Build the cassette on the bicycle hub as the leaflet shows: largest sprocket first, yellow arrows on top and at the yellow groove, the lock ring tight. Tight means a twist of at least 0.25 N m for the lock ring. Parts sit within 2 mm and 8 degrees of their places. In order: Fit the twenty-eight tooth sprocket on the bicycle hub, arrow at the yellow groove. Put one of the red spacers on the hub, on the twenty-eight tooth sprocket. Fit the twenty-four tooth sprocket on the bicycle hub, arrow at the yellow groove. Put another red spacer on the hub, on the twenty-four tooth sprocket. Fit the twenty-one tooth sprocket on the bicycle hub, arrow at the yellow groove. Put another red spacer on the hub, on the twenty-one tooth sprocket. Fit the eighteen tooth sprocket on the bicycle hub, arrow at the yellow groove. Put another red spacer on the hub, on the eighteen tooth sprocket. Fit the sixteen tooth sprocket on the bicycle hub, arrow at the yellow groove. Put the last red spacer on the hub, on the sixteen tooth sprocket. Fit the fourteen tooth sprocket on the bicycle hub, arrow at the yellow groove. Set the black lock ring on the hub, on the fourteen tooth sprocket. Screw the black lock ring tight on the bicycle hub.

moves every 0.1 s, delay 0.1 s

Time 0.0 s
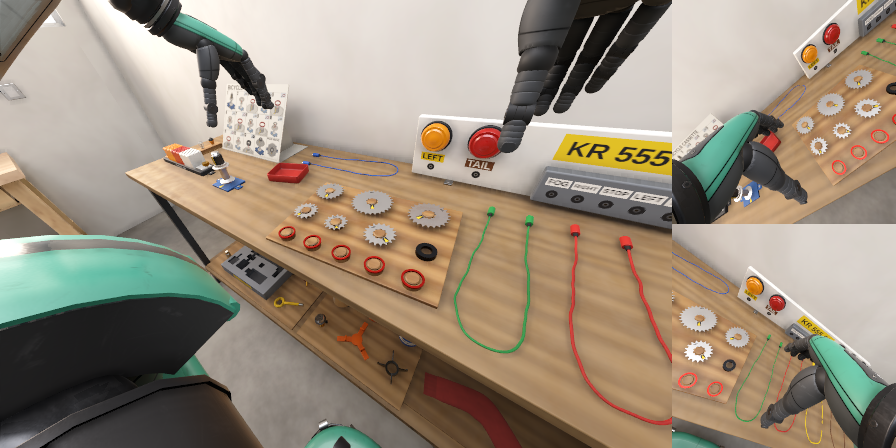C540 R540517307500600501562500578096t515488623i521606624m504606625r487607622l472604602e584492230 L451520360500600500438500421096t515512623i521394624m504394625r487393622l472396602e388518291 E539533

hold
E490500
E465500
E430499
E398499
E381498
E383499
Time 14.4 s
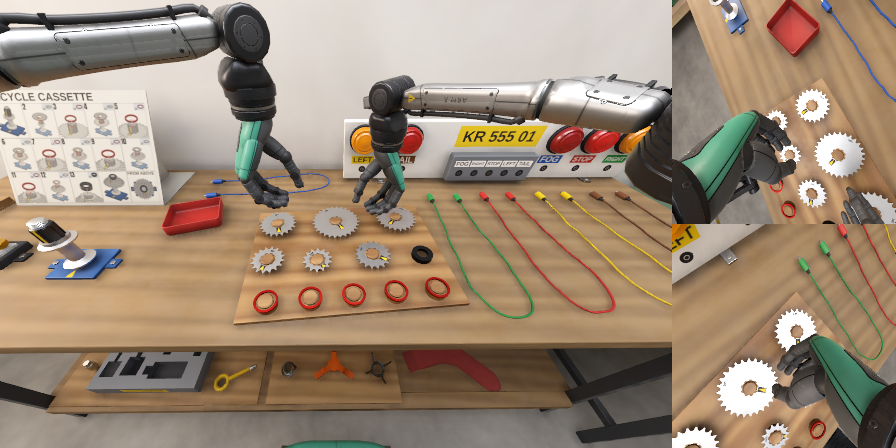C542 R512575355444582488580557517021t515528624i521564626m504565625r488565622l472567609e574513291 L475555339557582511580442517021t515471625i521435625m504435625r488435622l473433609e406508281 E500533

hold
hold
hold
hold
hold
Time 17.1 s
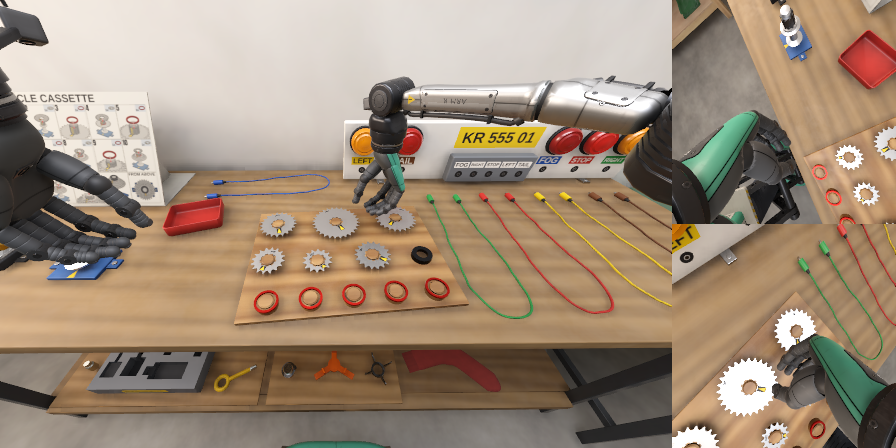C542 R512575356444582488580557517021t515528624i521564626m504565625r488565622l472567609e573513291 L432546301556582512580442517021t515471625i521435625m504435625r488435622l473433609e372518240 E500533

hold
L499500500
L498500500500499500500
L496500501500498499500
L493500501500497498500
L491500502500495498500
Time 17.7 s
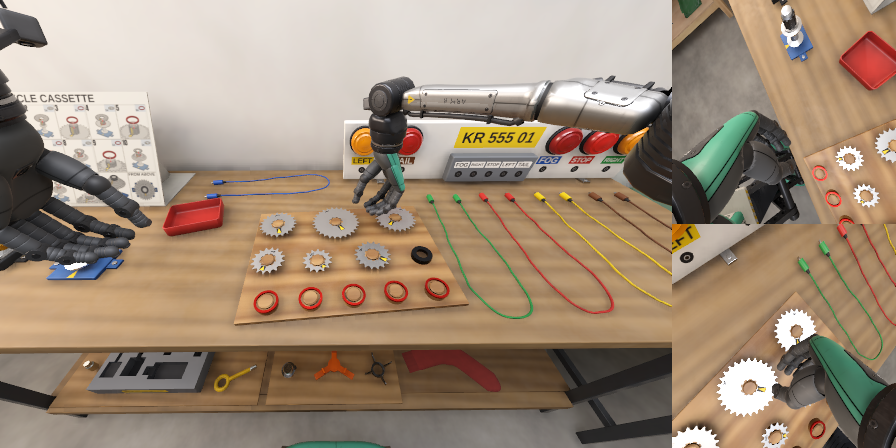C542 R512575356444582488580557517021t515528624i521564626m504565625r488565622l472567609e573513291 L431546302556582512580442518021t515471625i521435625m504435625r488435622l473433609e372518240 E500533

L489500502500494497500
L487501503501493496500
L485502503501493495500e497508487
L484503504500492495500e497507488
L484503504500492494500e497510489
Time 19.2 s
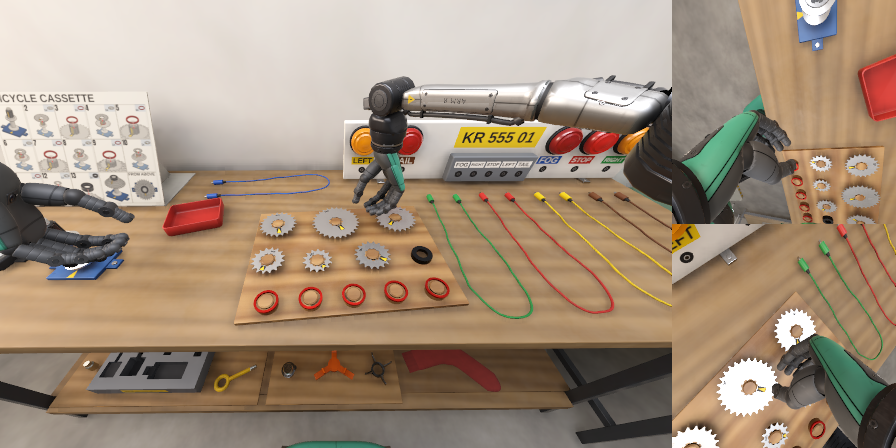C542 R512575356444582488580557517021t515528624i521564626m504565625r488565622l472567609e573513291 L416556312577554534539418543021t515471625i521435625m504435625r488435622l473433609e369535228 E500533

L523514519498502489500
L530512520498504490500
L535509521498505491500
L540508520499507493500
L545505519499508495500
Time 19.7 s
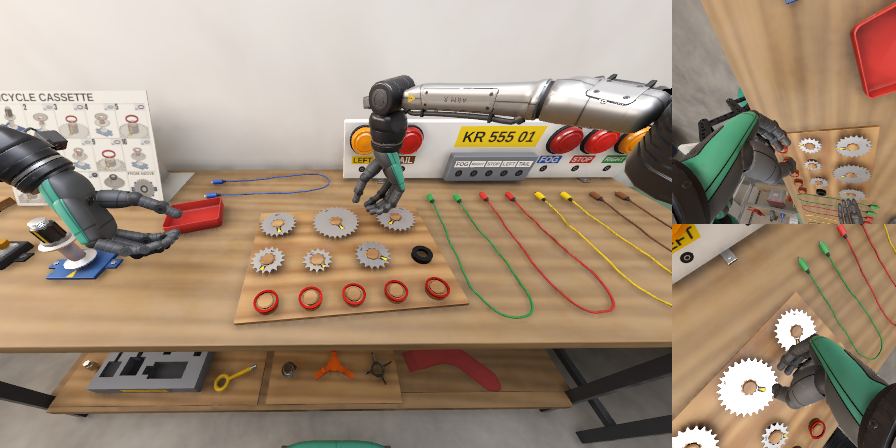C542 R512575355444582488580557517021t515528624i521564626m504565625r488565622l472567609e573513291 L429562321587540530524414544021t515471625i521435625m504435625r488435622l473433609e370524236 E500533

L548503518499509497500
L550501516500510499500
L550500514500510501500
L549498511501510504500
L547498509501510506500
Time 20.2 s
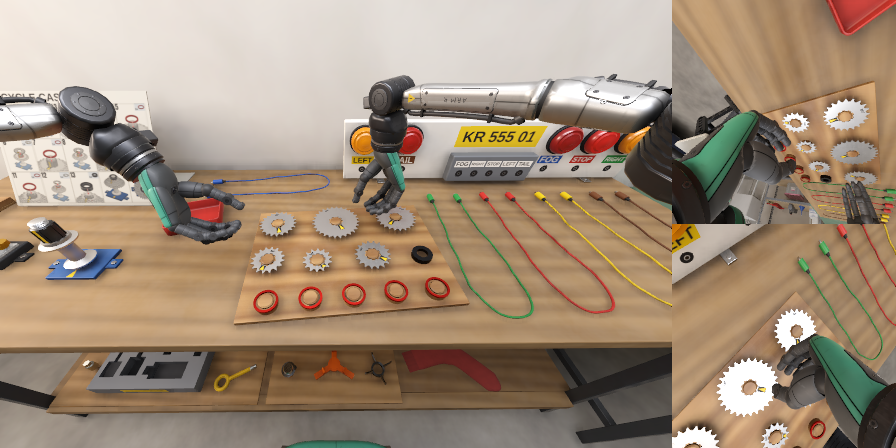C542 R512575355444582488580557517021t515528624i521564626m504565625r488565622l472567609e573513291 L452563330592536515528413541021t515471625i521435625m504435625r488435622l473433609e381508256 E500533

L543498507502509508500
L538499507503508510500
L533499506503507511500
L528499506504506512500
L521500506505505513500
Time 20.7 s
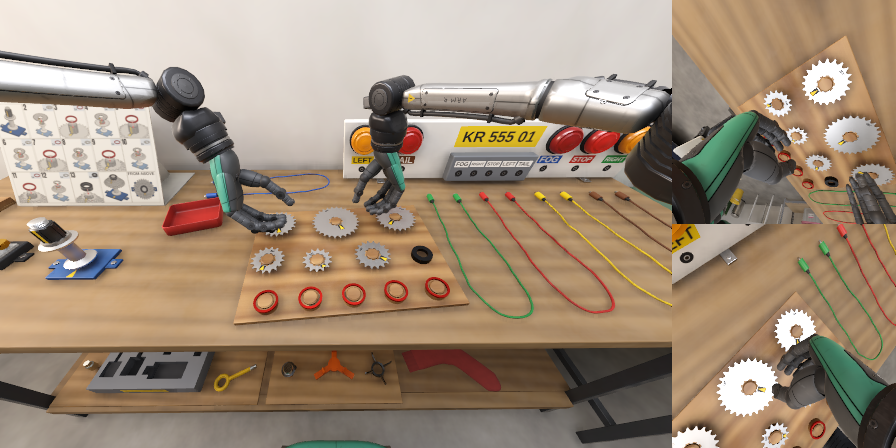C542 R512575355444582488580557517021t515528624i521564626m504565625r488565622l472567609e573513291 L473564334587550502546418533021t515471625i521435625m504435625r488435622l473433609e398499271 E500533

L516500507505504513500
L511499508505502513500
L506499509505501512500
L502498509506500512500
L499497509506500511500
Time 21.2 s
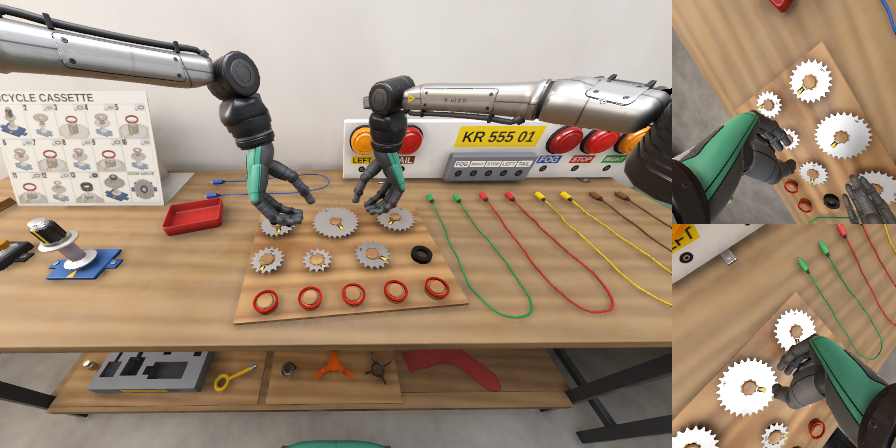C542 R512575355444582488580557517021t515528624i521564626m504565625r488565622l472567609e573513291 L481564337574568502565428523021t515471625i521435625m504435625r488435622l473433609e408498278 E500533

L498496509506499510500e501519511
L497496508505499509500e501520511
L496497507504499508500e501520510
L496496507504499507500e501517507
L496498505503499505500e501516507
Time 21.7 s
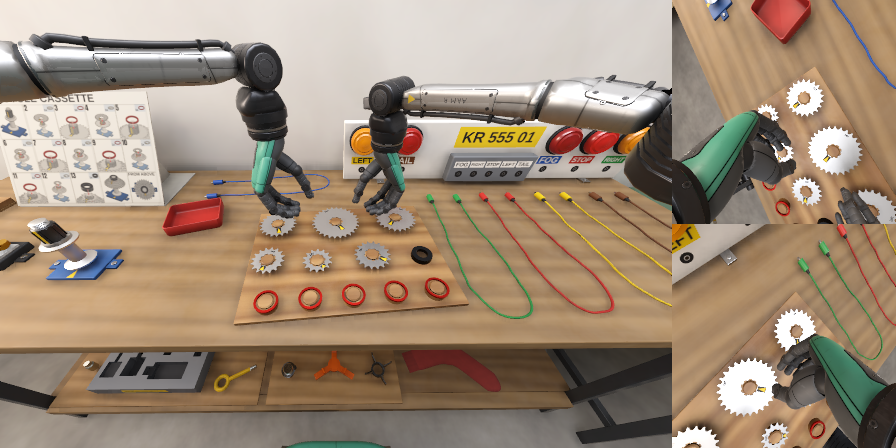C542 R512575356444582488580557517021t515528624i521564626m504565625r488565622l472567609e573513291 L479563342561579509577439518021t515471625i521435625m504435625r488435622l473433609e409508284 E500533

L497497504502499503500e500511504
L498499502501499502500e501508502
Le500503501
Le501501500
Le500500500
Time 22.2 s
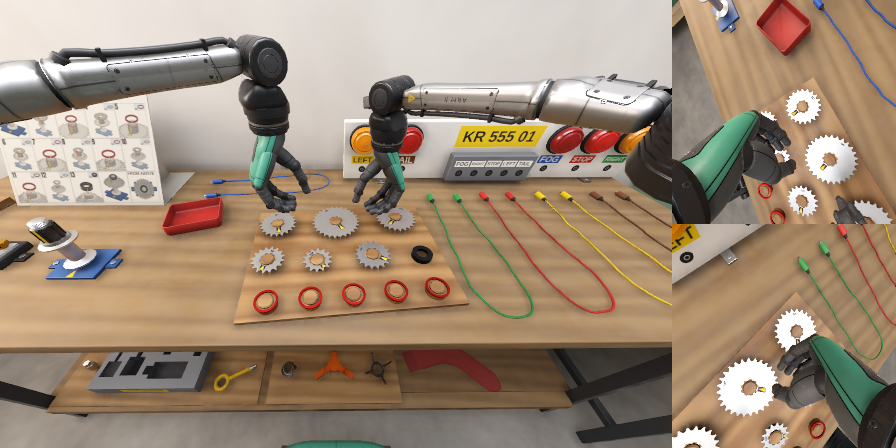C542 R512575355444582488580557517021t515528624i521564626m504565625r488565622l472567609e573513291 L478562344556582512580443517021t515471625i521435625m504435625r488435622l473433609e409513285 E500533

Le499500499
Le500500500
Le499499499
R500499500
L499499500
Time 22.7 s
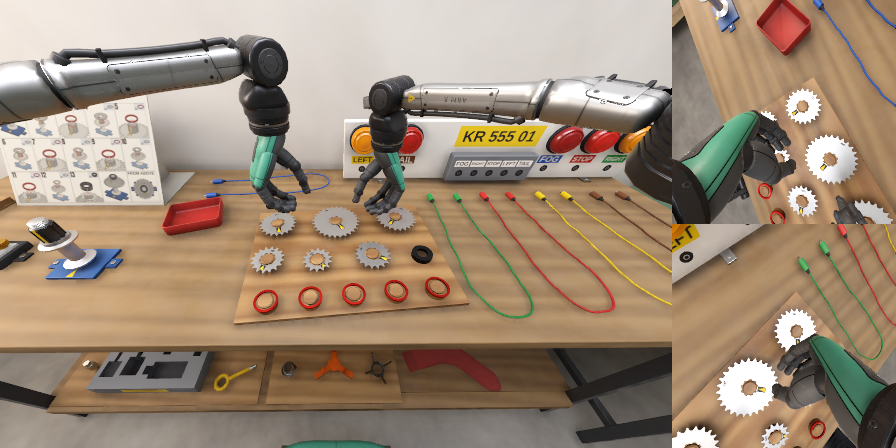C542 R512575355444582488580557517021t515528624i521564626m504565625r488565622l472567609e573513291 L478563344556582512580443517021t515471625i521435625m504435625r488435622l473433609e409513285 E500533

L497500500
L494497502501500499500
L491495502502499499500e493492493
L487493503503499499500e490489490
L484492503504499499500e490487489
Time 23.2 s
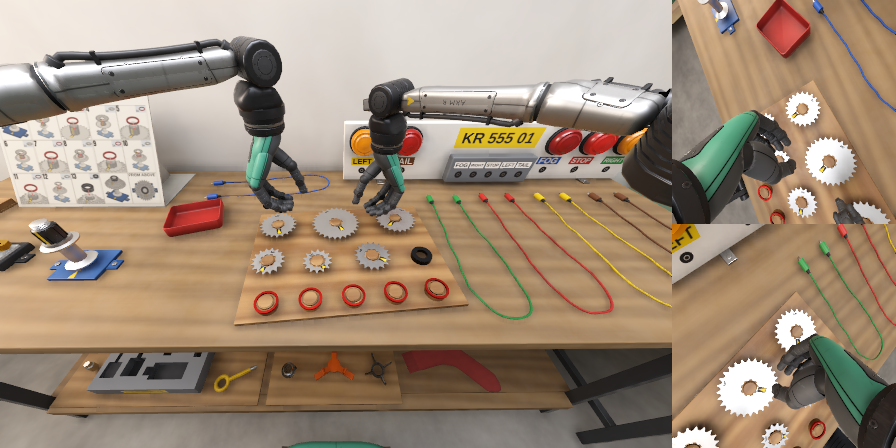C542 R512575356444582488580557517021t515528624i521564626m504565625r488565622l472567609e573513291 L475562345556581513580442517021t515471625i521435625m504435625r488435622l473433609e408512284 E500533

L481489504505499498500e486488486
L478490503505498497500e485487484
L474488504505498496500e483486481
L472487503506498495500e480488478
L470486501506498495500e479489475
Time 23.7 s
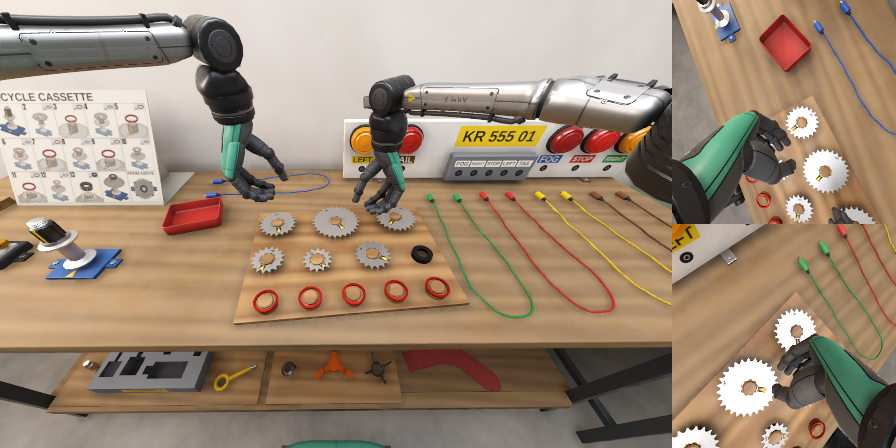C542 R512575355444582488580557517021t515528624i521564626m504565625r488565622l472567609e573513291 L465556347559578521577438514021t515471625i521435625m504435625r488435622l473433609e400505277 E500533

L468485500507497493500e477490471
L467484499507497492500e477491468
L468484497508497490500e476494466
L469485495509497489500e476498464
L471485494510497487500e476502462
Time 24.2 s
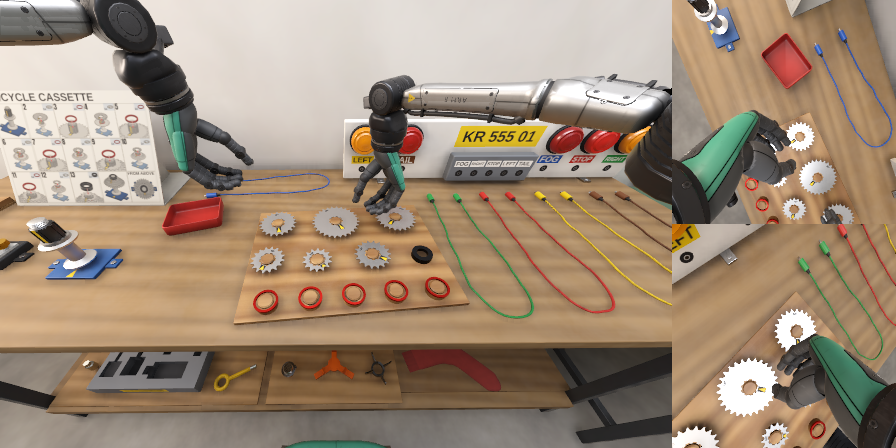C542 R512575355444582488580557517021t515528624i521564626m504565625r488565622l472567609e573513291 L449548347567566534567427509021t515471625i521435625m504435625r488435622l473433609e389500262 E500533

L474486492510498484500e476509462
L479486491511498482500e477514462
L484487491511499481500e479518464
L490487490512499480500e481523466
L494488491512499478500e482531470
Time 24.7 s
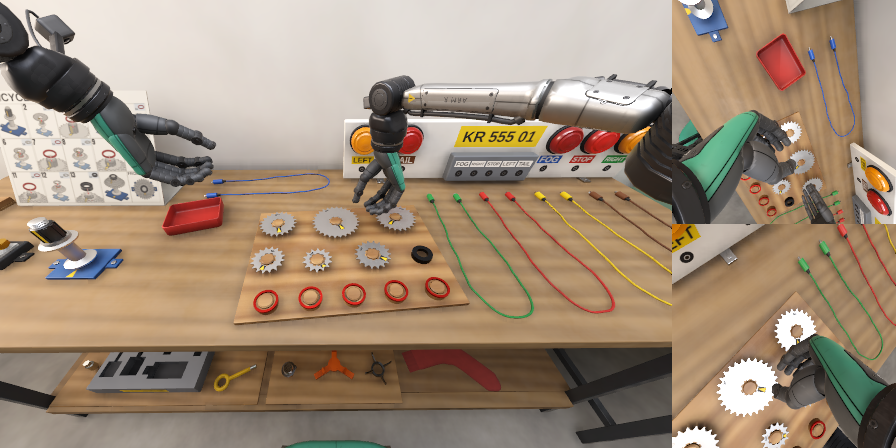C542 R512575355444582488580557517021t515528624i521564626m504565625r488565622l472567609e573513291 L438540344580537547544410496021t515471625i521435625m504435625r488435622l473433609e377505242 E500533

L497491492512499478500e484537474
L500494494511500478500e487542480
L503497496509500478500e492543489
L505501499506501479500e494546496
L503506504501501482500
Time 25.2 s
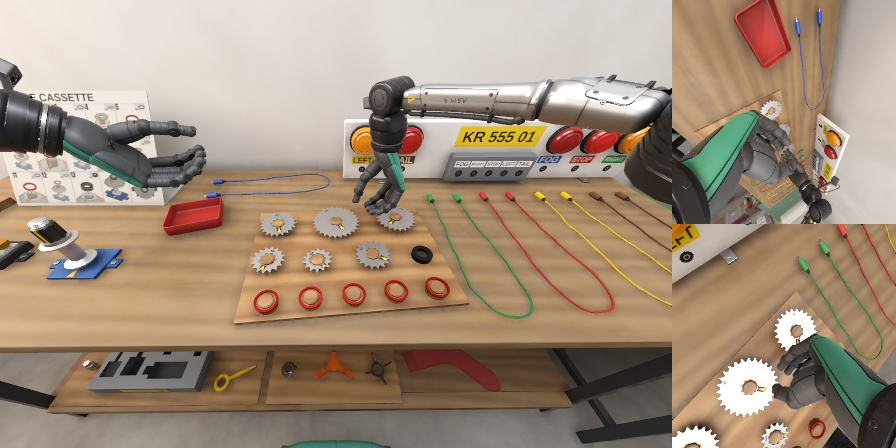C542 R512575355444582488580557517021t515528624i521564626m504565625r488565622l472567609e573513291 L436535341586495551508403477021t515471625i521435625m504435625r488435622l473433609e370524230 E500533

L499515509496501486500
L498522514492501489500e507558521
L505527516489503492500
L511533519486505492500
L520541524482508492500
